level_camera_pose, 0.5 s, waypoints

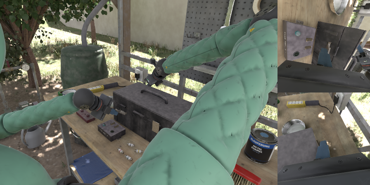R 72 429 1001, -29 73 61, 79 -18 59, 0. L -107 492 790, 53 65 55, 45 -76 46, 0. Camera 602, 1 43 90, 100 -2 0
R518607500471573561579482559000 L473623448553565555545424546000

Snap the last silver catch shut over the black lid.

R516607498471573561579483559000 L479616453553564555545424546000
